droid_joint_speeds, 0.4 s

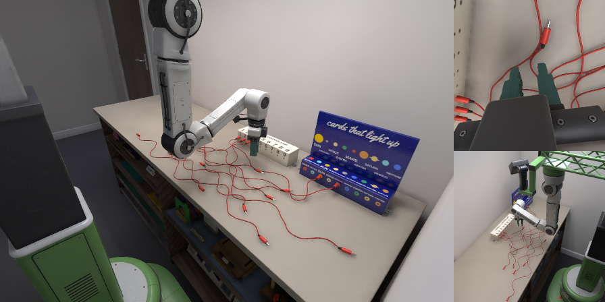R joints 3 -10 -5 122 -1 -112 59, 625 -47 79, 0 1 -100, -84 -54 0, 25. Torso joints 585. Base. Camera -31 -629 576, 57 66 -50, 76 -65 0

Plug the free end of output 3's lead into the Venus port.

[0.17, -0.06, 0.08, -0.11, 0.02, 0.17, 0.44, 0.74, 0.000, 0.000, 0.000, 0.000]
